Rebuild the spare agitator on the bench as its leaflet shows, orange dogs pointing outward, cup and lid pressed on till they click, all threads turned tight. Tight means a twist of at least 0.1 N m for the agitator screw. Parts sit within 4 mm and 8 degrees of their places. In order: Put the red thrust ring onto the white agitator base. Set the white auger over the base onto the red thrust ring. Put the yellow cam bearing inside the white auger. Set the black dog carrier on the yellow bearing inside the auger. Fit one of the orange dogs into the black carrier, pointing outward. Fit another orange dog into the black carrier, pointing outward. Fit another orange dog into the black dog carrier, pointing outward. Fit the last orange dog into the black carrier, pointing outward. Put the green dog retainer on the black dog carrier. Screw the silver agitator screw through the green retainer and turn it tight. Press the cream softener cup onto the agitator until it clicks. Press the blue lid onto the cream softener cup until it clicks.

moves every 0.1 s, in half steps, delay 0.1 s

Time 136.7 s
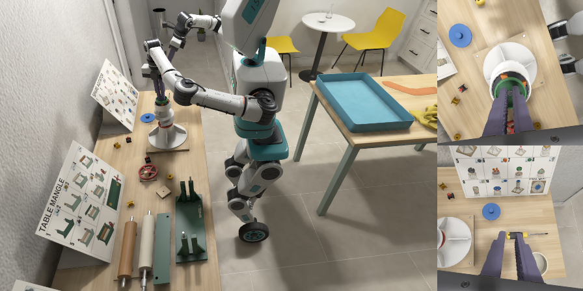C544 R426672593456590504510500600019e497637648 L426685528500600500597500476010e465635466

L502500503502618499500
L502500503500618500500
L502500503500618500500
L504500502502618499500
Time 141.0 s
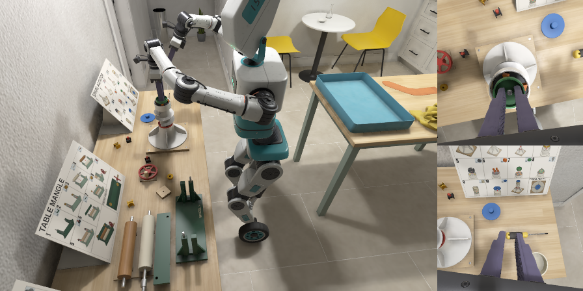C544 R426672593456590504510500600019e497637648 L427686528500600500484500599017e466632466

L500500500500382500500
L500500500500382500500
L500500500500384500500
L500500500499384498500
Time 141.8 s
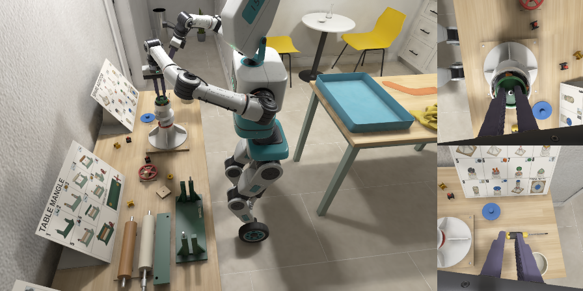C544 R426672593456590504510500600019e497637648 L427686528500600500403500476017e467629466

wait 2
L501500502500500500483
hold
L500500500
hold
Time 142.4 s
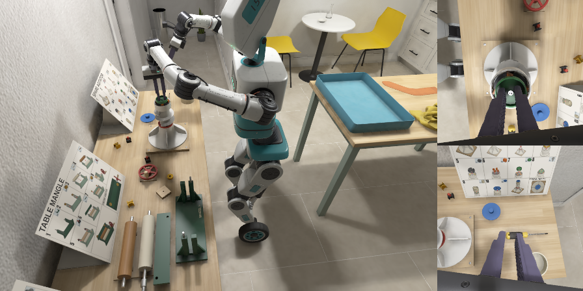C544 R426672593456590504510500600019e497637648 L426686528501600500403501474017e467629466

hold
hold
L503500500500524500500
L503500500500570500500
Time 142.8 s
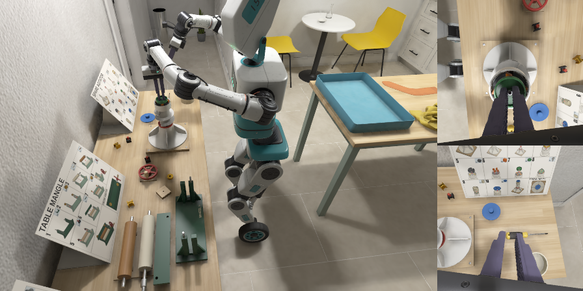C544 R426672593456590504510500600019e497637648 L426686528500600500403500477009e467629466

L503500500500604500500
L503500500500616500500
L502500499500618500500
L502500499500618500500
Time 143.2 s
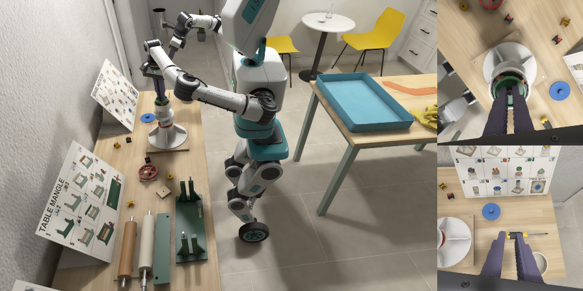C544 R426672593456590504510500600019e497637648 L426686528500600500409500541009e467630466

L500500500500616500500
L500500500500616500500
L500500500500618500500
L501500502500618500500
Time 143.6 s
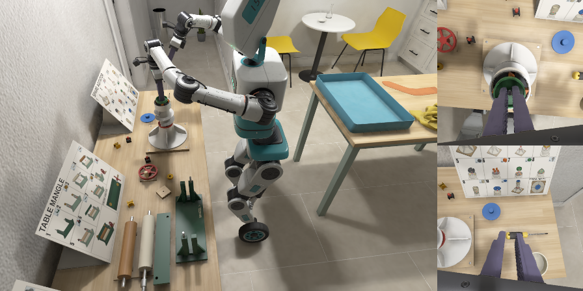C544 R426672593456590504510500600019e497637648 L426686528500600500475500597009e466632466

L500500503502616499500
L500500503502616499500
L500500503500618500500
L500500503500618500500
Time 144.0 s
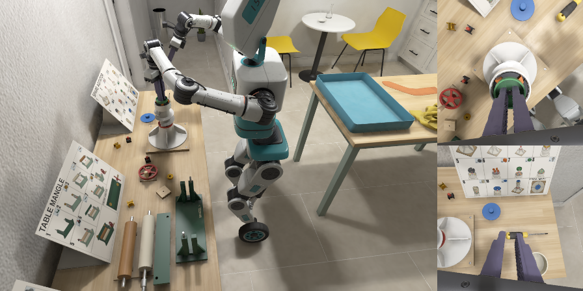C544 R426672593456590504510500600019e497637648 L426686528500600500568500573009e466634466

L501500504502616499500
L501500504502616499500
L501500504502618499500
L504500505502618499500
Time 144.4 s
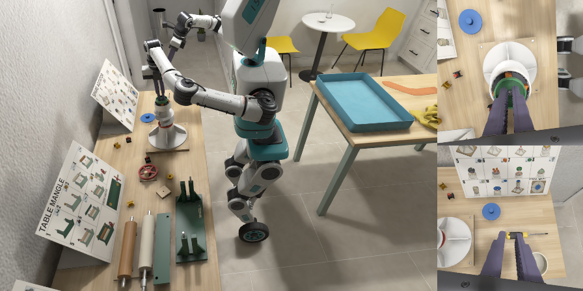C544 R426672593456590504510500600019e497637648 L426686528500600499600500493009e465635467

L504500505502618499500
L504500505502618499500
L504500505502618499500
L505500503502618499500
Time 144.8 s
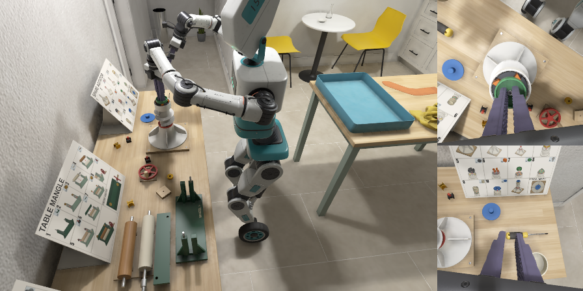C544 R426672593456590504510500600019e497637648 L426686528500600500565500424009e465636466

L505500503500616497500
L505500503500616497500
L505500503500618497500
L504500502500618500500
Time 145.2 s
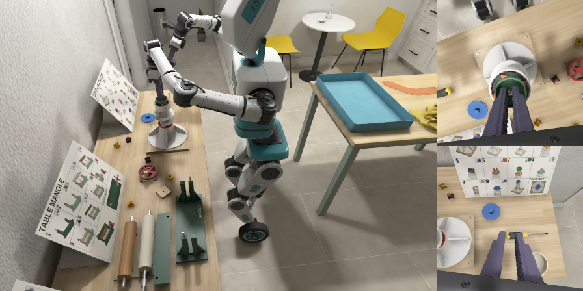C544 R426672593456590504510500600019e497637648 L426686528500600500482500402009e465637467

L506500501500594500500
L506500501500548497500
L506500501500514497500
hold
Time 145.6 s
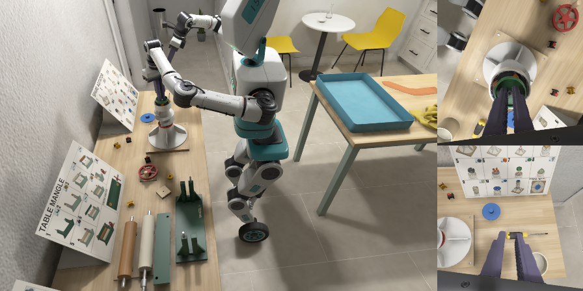C544 R426672593456590504510500600019e497637648 L426686528500600500425500433009e465637467

hold
L500500500500500500500
hold
hold
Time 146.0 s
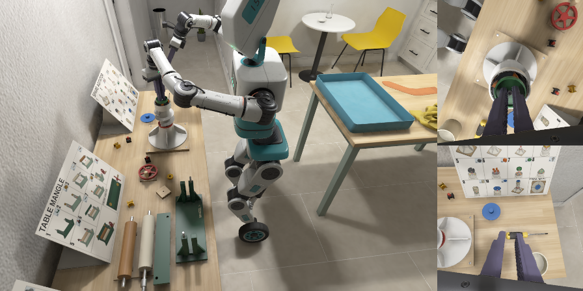C544 R426672593456590504510500600019e497637648 L426686528500600500425500434009e465637467

hold
L502500499500500500510
L502500499500500500508
hold
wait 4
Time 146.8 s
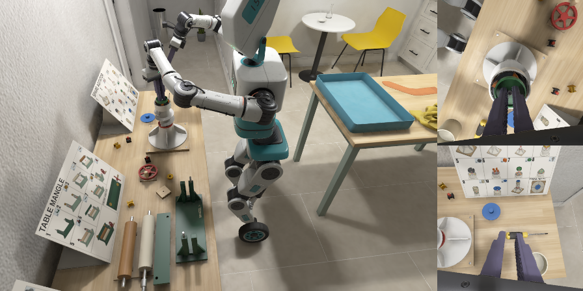C544 R426672593456590504510500600019e497637648 L426686528500600500425500434017e465637466

hold
L500500500500484500500
L501500502499440498500
L501500502499400498500
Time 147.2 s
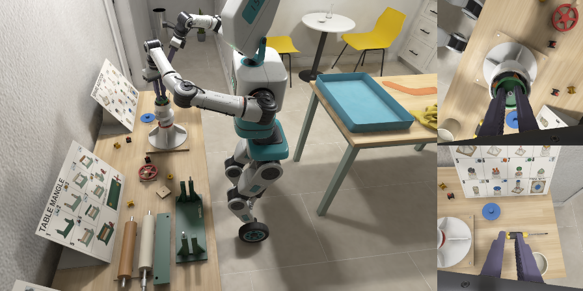C544 R426672593456590504510500600019e497637648 L426686528500600500433500426017e465637467

L501500502500386500500
L502500499500384500500
L502500499500382500500
L500500500500382500500
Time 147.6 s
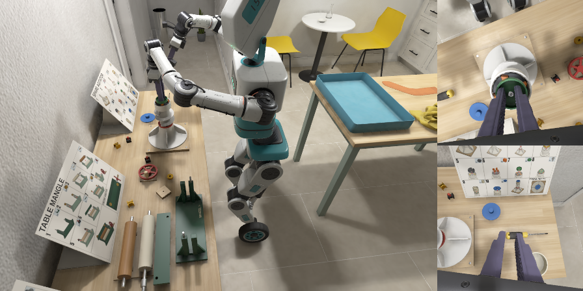C544 R426672593456590504510500600019e497637648 L427686528500600500501500400018e465637467

L498500501500384500500
L498500501500384500500
L500500500500382500500
L500500500500382500500
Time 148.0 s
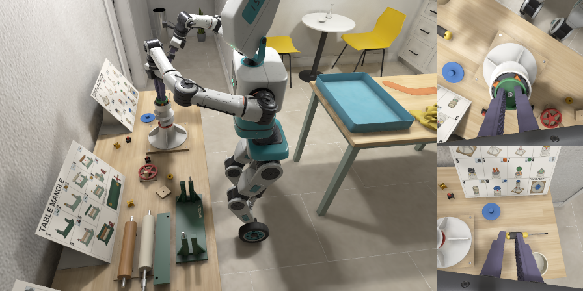C544 R426672593456590504510500600019e497637648 L426686528500600500579499439017e465636467

L500500500500384500500
L500500500500384500500
L500500500500382500500
L500500500500382500500
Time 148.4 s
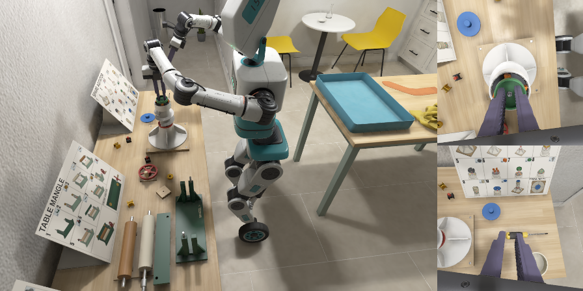C544 R426672593456590504510500600019e497637648 L426686528501600500597499523017e465635467

L500500500500384500500
L500500500500384500500
L500500500498384501500
L500500500500382500500
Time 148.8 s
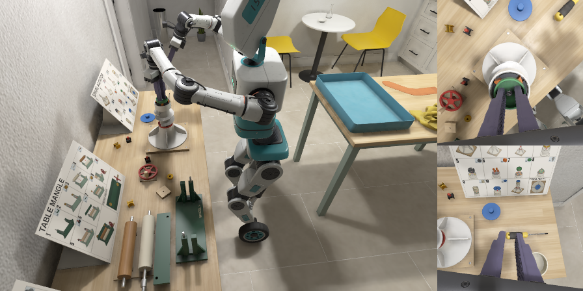C544 R426672593456590504510500600019e497637648 L426686528500600500543499590017e466633466

L501500502500382500500
L500500500500384500500
L500500500500384500500
L500500500499382498500
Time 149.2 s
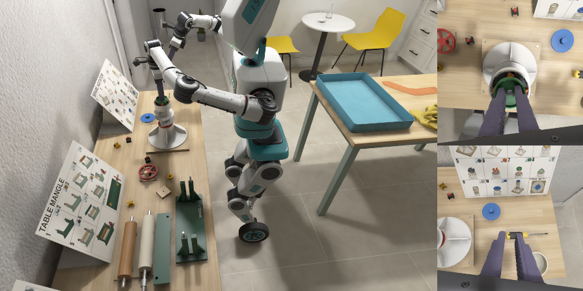C544 R426672593456590504510500600019e497637648 L426686528500600500456500590017e466632466

L500500500499382498500
L500500500500384500500
L500500500500384500500
L502500499500398500500
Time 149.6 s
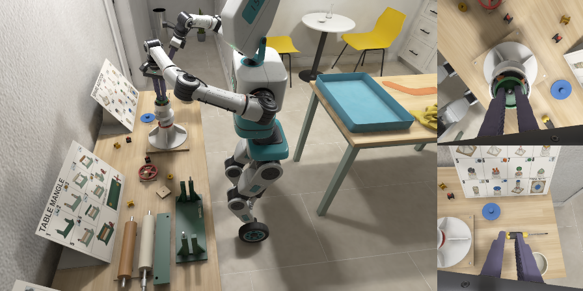C544 R426672593456590504510500600019e497637648 L426686528500600500402500522017e467630466

L500500500500442500500
hold
L500500500
hold
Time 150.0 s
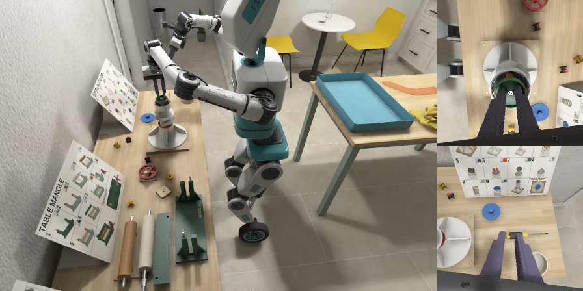C544 R426672593456590504510500600019e497637648 L426686528500600500403500474017e467629466

L500500500500500500483
hold
hold
hold
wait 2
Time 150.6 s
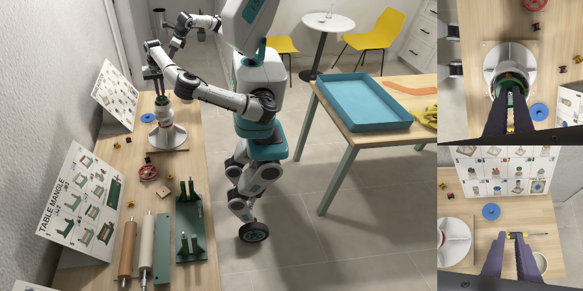C544 R426672593456590504510500600019e497637648 L426686528500600500403500474010e467629466

L503500500500516500500
L503500500500560500500
L503500500500600500500
L503500500500616500500
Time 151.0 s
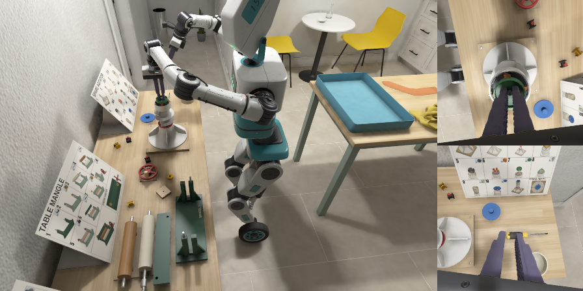C544 R426672593456590504510500600019e497637648 L426686528500600500400500494009e467629466

L503500500499618498500
L503500500500618500500
L501500502500618500500
L501500502502618499500
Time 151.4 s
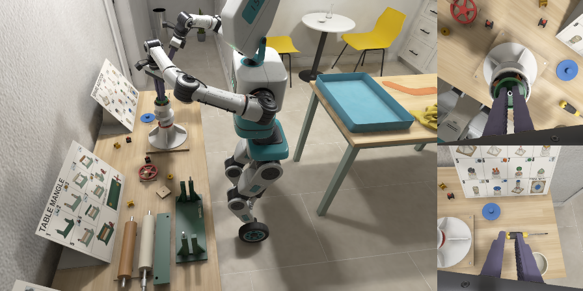C544 R426672593456590504510500600019e497637648 L426686528500600500432500573010e466631466

L501500502502618499500
L501500502500618500500
L501500502500616500500
L501500502500616500500
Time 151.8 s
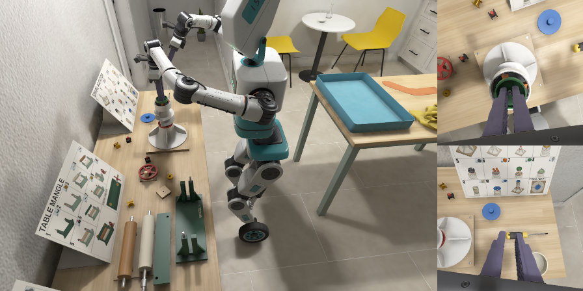C544 R426672593456590504510500600019e497637648 L426686528500600500515500599010e466633466

L501500502500618500500
L501502502502618499500
L502502503502618499500
L502502503500618500500
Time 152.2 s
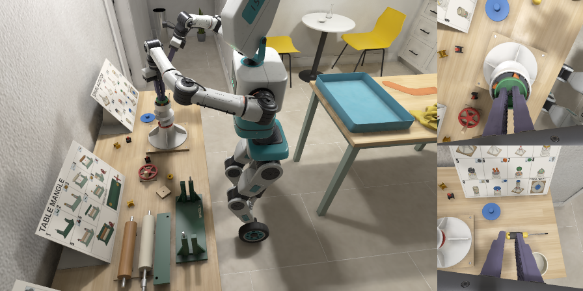C544 R426672593456590504510500600019e497637648 L426686528500600500587500550010e466634466

L502502503500618500500
L502502503500618500500
L502502503502618499500
L502502503500618497500
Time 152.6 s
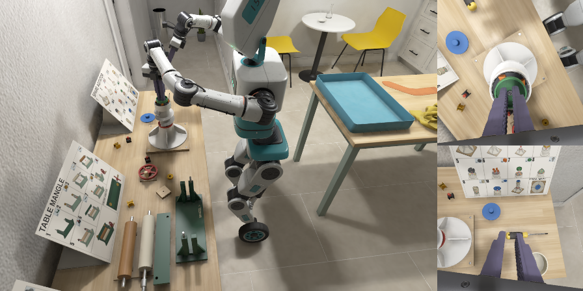C544 R426672593456590504510500600019e497637648 L426686528500600500589500454010e465636466

L502502503500618500500
L502502503500616500500
L504502502500616500500
L504502502502618499500
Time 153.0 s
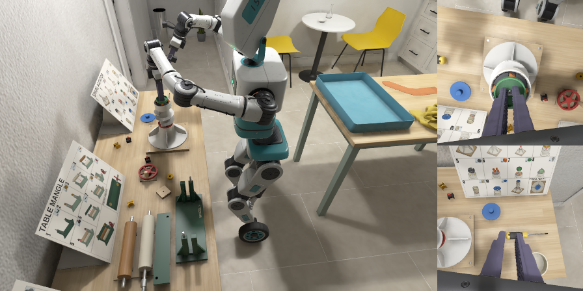C544 R426672593456590504510500600019e497637648 L426686528500600500530500405010e465637466

L504502502499618498500
L504502502499618498500
L504502502500604500500
L504502502500558500500
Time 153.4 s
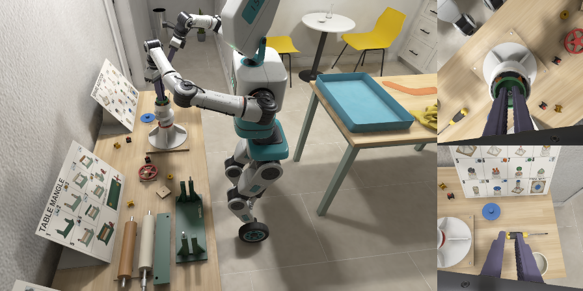C544 R426672593456590504510500600019e497637648 L426686528500600500445500417010e465637467

L504502502499518498500
hold
hold
L500500500500500500500
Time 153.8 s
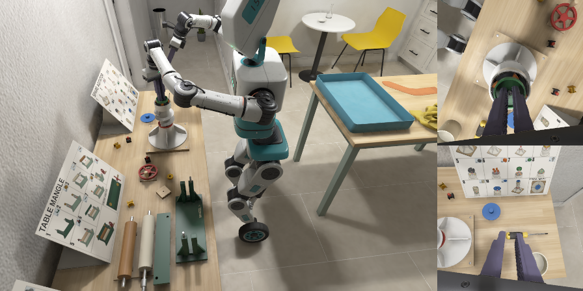C544 R426672593456590504510500600019e497637648 L426686528500600500425500434010e465637467

hold
hold
hold
L501500502500498500510
L501500502500500500508
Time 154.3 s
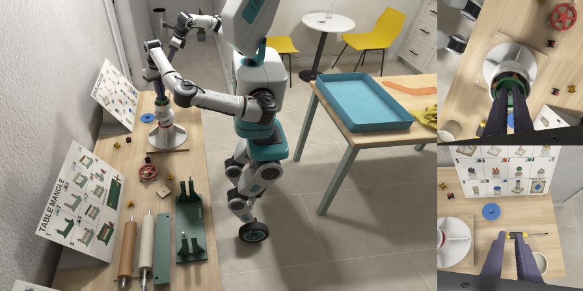C544 R426672593456590504510500600019e497637648 L426686528500600500425500434009e465637467

hold
hold
hold
L499500498
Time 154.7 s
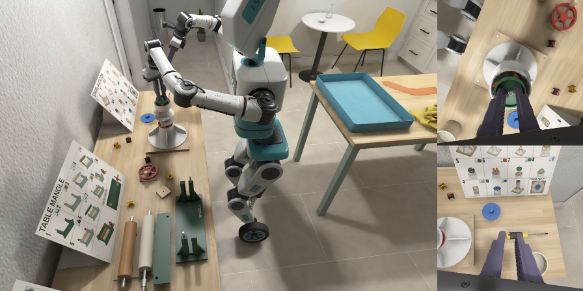C544 R426672593456590504510500600019e497637648 L426686528500600500424500434017e465637467

L499500498500492500500
L500502500502452499500
L503502500502412499500
L502502499500396500500
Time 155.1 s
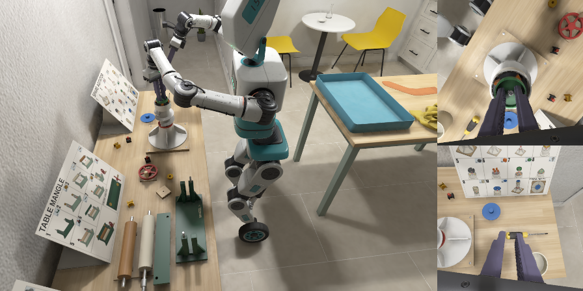C544 R426672593456590504510500600019e497637648 L426686528500600500452500412018e465637467

L500502500500394500500
L500502500500392500500
L500502500500392500500
L500502500500392500500
